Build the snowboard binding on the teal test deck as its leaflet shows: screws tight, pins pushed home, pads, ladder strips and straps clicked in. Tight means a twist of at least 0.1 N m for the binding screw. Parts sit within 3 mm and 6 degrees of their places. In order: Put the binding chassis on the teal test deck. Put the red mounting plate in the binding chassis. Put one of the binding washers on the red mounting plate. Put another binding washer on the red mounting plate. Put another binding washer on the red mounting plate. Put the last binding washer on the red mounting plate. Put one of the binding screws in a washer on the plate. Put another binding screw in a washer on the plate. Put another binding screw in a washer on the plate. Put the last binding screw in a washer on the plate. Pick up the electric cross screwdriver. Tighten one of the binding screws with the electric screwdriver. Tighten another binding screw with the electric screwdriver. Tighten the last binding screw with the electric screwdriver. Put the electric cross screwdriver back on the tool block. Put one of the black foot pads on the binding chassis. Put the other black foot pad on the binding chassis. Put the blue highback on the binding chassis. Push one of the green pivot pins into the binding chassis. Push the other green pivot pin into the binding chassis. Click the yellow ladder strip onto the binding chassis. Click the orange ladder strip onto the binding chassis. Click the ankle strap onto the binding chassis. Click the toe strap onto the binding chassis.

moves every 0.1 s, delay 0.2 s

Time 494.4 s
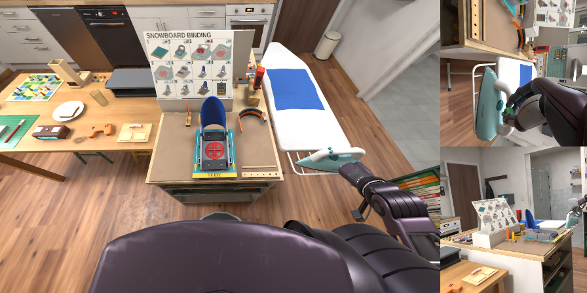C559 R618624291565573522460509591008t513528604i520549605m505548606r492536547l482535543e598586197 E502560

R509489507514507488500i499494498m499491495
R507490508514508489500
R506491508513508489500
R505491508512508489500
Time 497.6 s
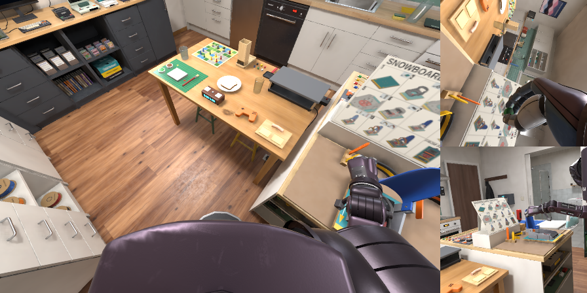C559 R627614296589538526479484596008t513528605i520549605m504547605r492536547l482535543e574612200 E502560

hold
hold
hold
hold
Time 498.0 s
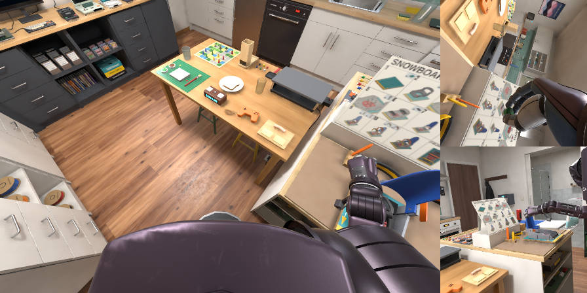C559 R626615296589539526479484596008t513528605i520549605m504547605r492536547l482535543e571612201 E502560

hold
hold
hold
R499503501e500503500
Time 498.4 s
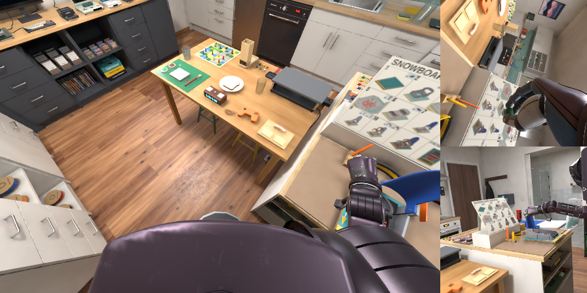C559 R626615296589538526479484596008t513528605i520549605m504547605r492536547l482535543e571612201 E502560

R498510501e500510500
R498518501e500517500
R499524501e499521500
R499525501e498522500
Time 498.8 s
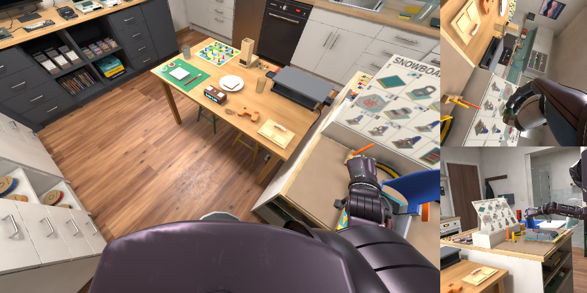C559 R626615296589538526479484596008t513528605i520549605m504547605r492536547l482535543e571611201 E502560

R499522501e500521500
R499520500e501520500
R499520500e500520500
R499521501e500521500
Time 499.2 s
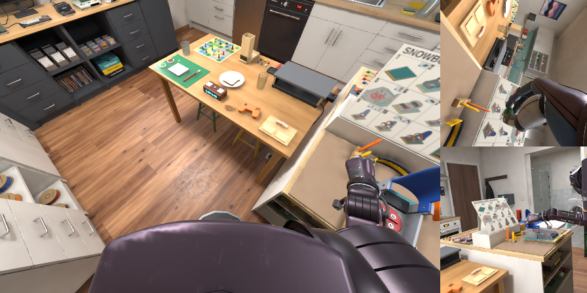C559 R626616296589538526479484596008t513528605i520549605m504547605r492536547l482535543e570611201 E502560

R499520501e501520500
R499518501e502519500
R499514501e504518500
R499507501e504512500
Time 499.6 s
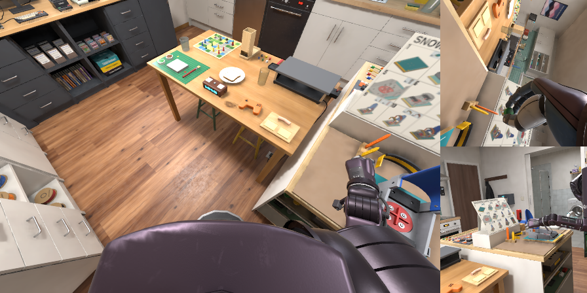C559 R626617296589538526479484596008t513528605i520549605m504547605r492536547l482535543e570611201 E502560

hold
hold
hold
hold
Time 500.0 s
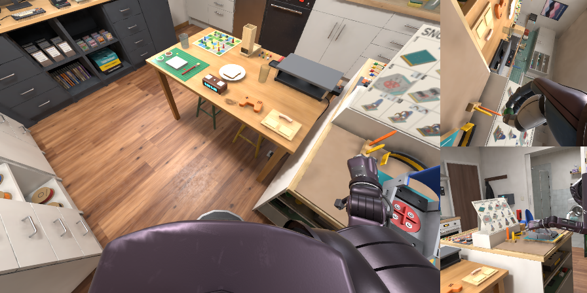C559 R626615296589538526479484596008t513528605i520549605m504547605r492536547l482535543e572612201 E502560

E499500
E489498
R499500500 E466494
E436489
Rt498514495i499495499m500491495 E405483
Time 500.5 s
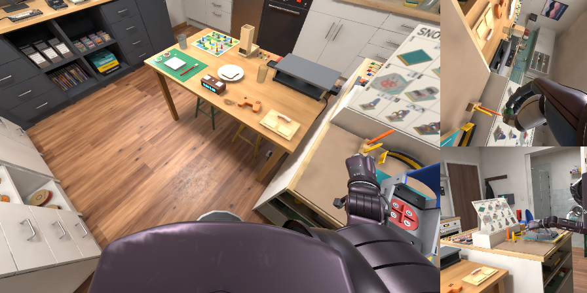C559 R624615299588538528476484596008t513528605i520549605m504547605r492536547l482535543e572612203 E500560

E377478
E358475
E347473
E346473
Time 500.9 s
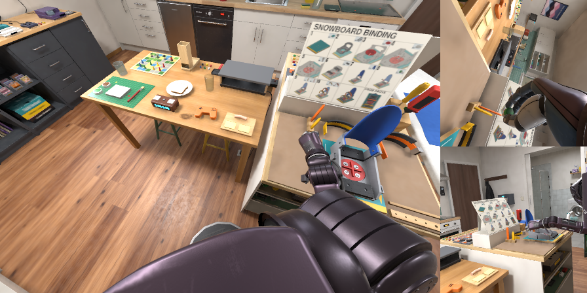C555 R587616342569538562439484578008t512528604i520549605m505547605r492536547l482535543e579613232 E476556

E355475
E374478
Rt500513496 E402483
E435489
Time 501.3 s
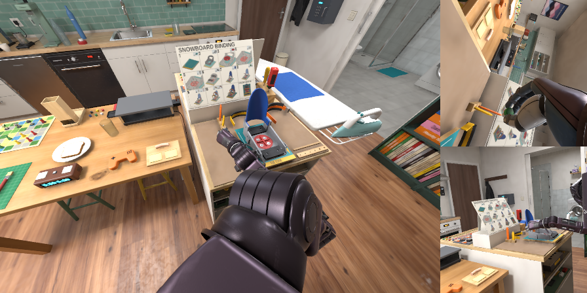C548 R503618369516538591404484524008t512528604i520549605m505547605r492536547l482535543e564615278 E439549

hold
hold
hold
hold
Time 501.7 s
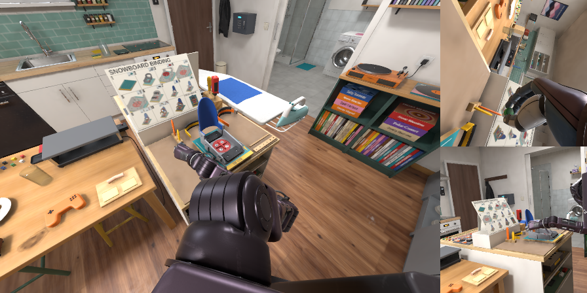C545 R464619362490538592401484496008t512528604i520549605m505547605r492536547l482535543e548616292 E422546

Rt501514496
hold
hold
R497502507502503498500
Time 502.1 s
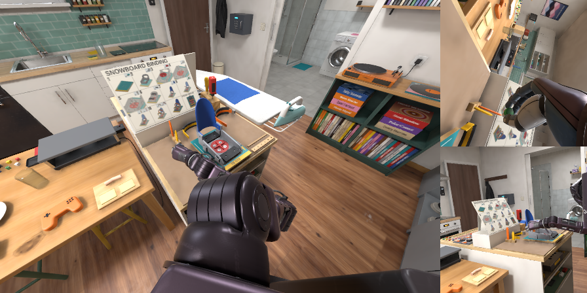C545 R463619362489538592401484495008t512528605i520549605m505547605r492536547l482535543e548616292 E422546

R496505516504506496500
R494507523506509493500
R493509528507512491500
R493509528507514491500
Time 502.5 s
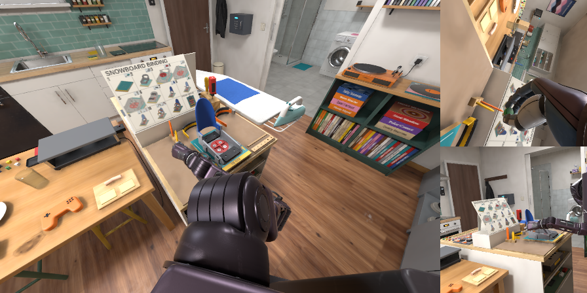C545 R463620367496535594401488500008t513528605i520549605m505547605r492536547l482535543e544618293 E422546

R494509526507514491500
R496508523506514491500
R497508519505514491500
R498508516504515491500
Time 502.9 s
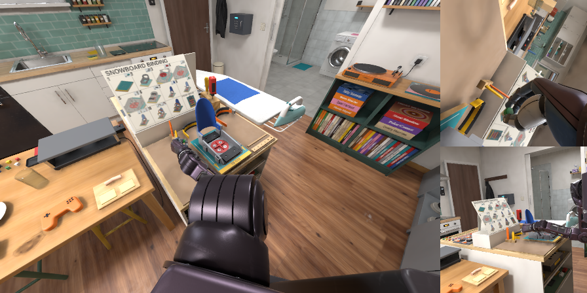C545 R462624379519525595402500520008t513528605i520549605m505547605r492536547l482535543e529624294 E422546

R498507513504515491500
R500506510503516490500
R501506506502515490500
R502506502500515491500
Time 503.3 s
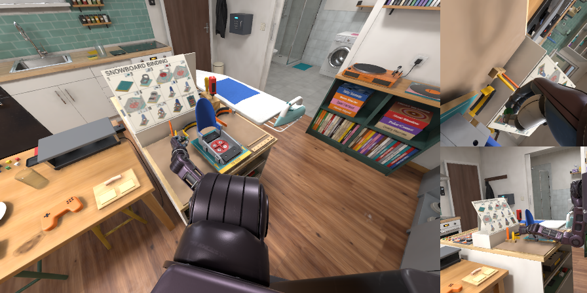C545 R462627386542515590409512541008t513528605i520549605m505547605r492536547l482535543e514628293 E422546

R503505499500515491500e477498503
R505504496499515490500e484497507
R507503495499515490500e485497506
R509503495498513491500
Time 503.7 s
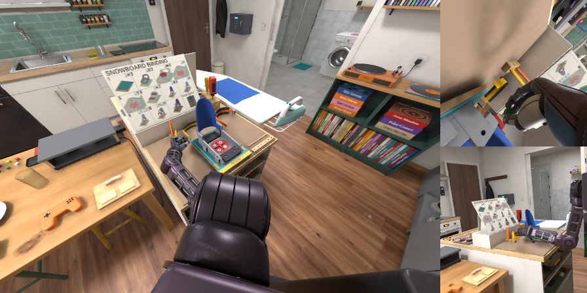C545 R464630387562507578423523559008t513528605i520549605m505547605r492536547l482535543e502628293 E422546

R510502496498511493500
R512501502499507495500e493499500
R512500507e499500501
R508500506
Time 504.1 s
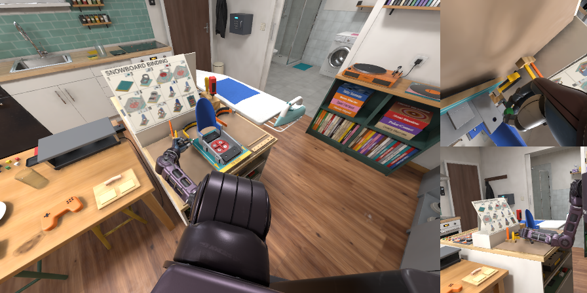C545 R468630385576500565438533571008t513528605i520549605m505547605r492536547l482535543e496627295 E422546

hold
hold
hold
R502499500
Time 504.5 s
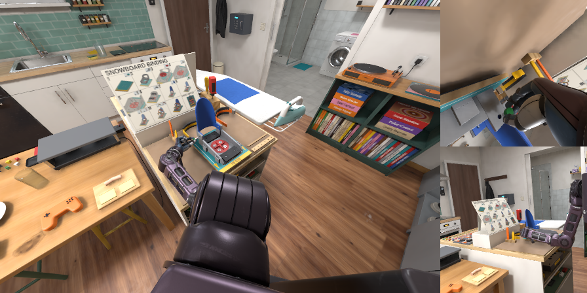C545 R471630387576499565439534572008t513528605i520549605m505547605r492536547l482535543e496627295 E422546

R503499502499500500500
R504499503t501514495i498494498
R503500503
R504500503
R504499503
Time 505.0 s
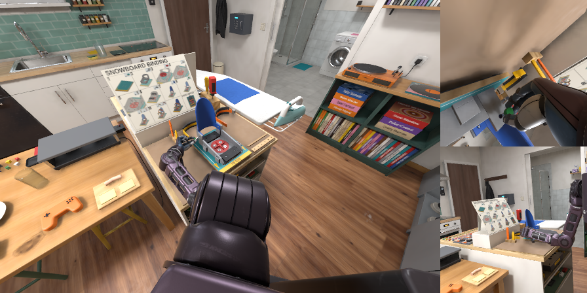C545 R472630388576500565439535571008t513528605i520549605m505547605r492536547l482535543e497626295 E422546

R505499503
R505499503
hold
hold
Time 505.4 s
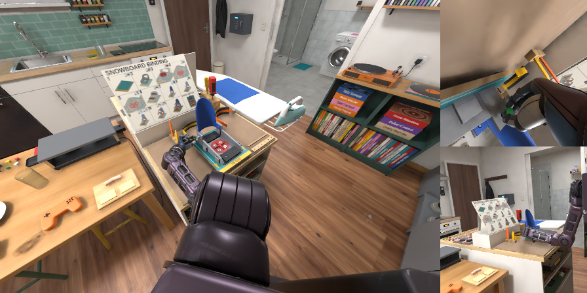C545 R474630390576500565439535571008t513528605i520549606m505547605r492536547l482535543e498626296 E422546

hold
hold
R502500501
R504500503t500511496i499495498m500493496
Rt500504499i500498499m500498499
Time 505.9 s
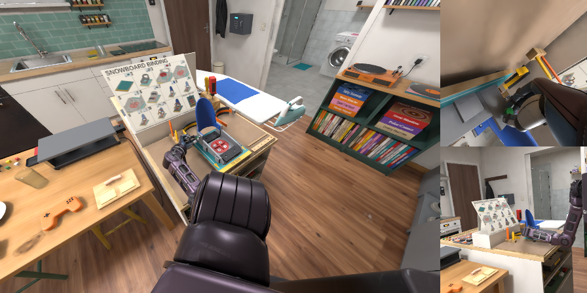C545 R475630391576500565439535571008t513528605i520549606m505547605r492536547l482535543e499626297 E422546

R501499500t500499500i500501500m500501500
Rt500497500i500504500m500503500
Rt500495500i500505500m500505500
Rt500489500i500513500m500514500r500500503l500499503
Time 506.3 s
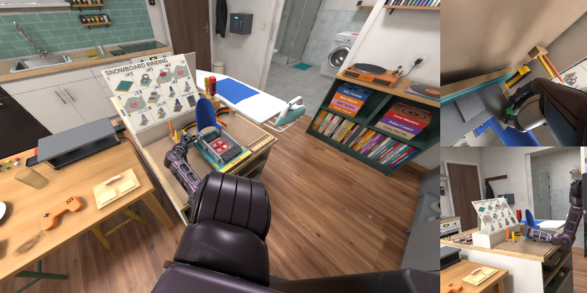C545 R476631391576500565439535572010t513526605i520549605m505548605r492536547l482535543e499626297 E422546

Rt500492500i500510500m500512500r500499503
Rt500496500i500506500m500508500r500498506l501498505
Rr500500504l500500503
Rr500500503
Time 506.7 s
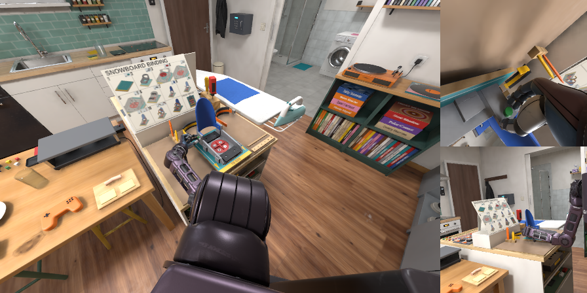C545 R476630391576500565439535571030t513518605i520560606m505559605r492535549l482534545e499626297 E422546

Rr500500502l500500501
R498500496r500500502l500500501
R495500493
R494499492r500500501l500500501
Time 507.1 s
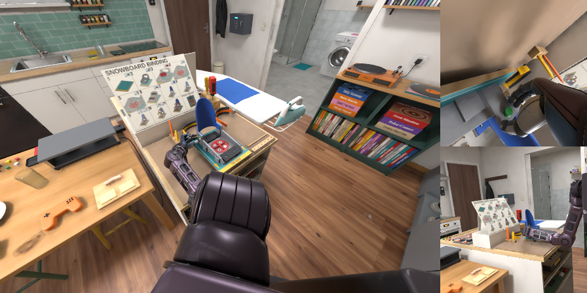C545 R476630391576500565439535571031t513517605i520561605m505561605r492535553l482534548e499626297 E422546

R494499492
Rr500499501
hold
hold
